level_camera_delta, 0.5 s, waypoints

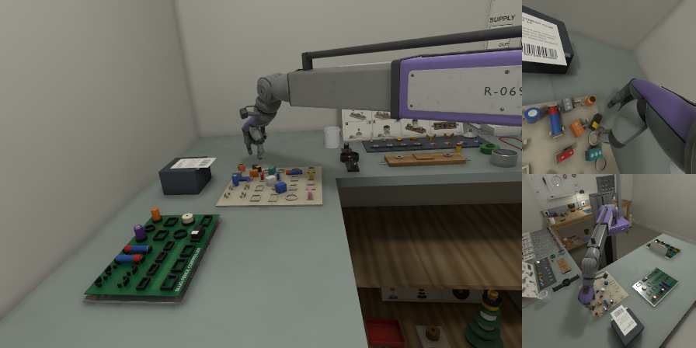R -51 308 933, 0 100 0, -52 0 85, 22, tips 15 19 122, 15 77 123, 6 36 87, -8 31 78, -18 32 70. Base. Camera 376, -4 38 93, 99 10 0

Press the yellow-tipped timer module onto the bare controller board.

R503511503500500500499t500500500i500500500m500500499r500500499l500500501 B500500500
